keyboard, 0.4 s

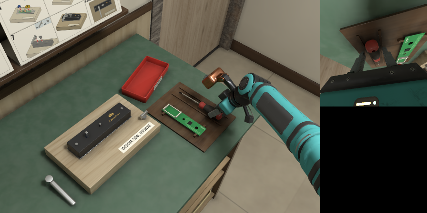R 289 954 828, -36 88 30, -65 0 -76, 50. Base. Camera 992, 6 75 66, 100 -8 0

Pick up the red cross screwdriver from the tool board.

> f4
